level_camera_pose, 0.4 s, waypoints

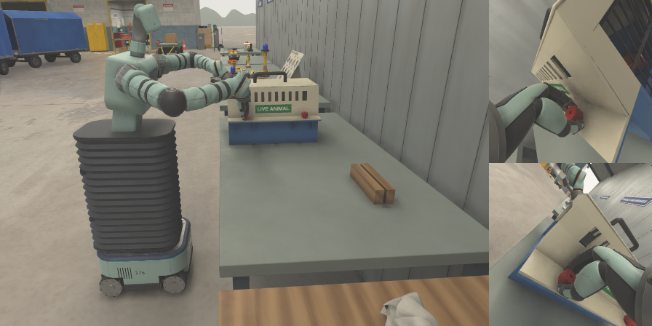R -8 362 1464, 5 98 22, 19 -22 96, 21, tips 12 21 104, 18 55 105, 3 56 105. L -25 362 1800, 21 97 -9, -89 23 39, 21, tips 13 -22 104, 18 -56 106, 3 -56 105. Base. Camera 507, -1 37 93, 100 2 0
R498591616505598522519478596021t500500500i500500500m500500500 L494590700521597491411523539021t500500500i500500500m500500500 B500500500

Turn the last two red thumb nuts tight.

R498591617517597515572477566006t501512498i499490497m500495499 L494591701512597480451523584006t500487496i499512496m501506498
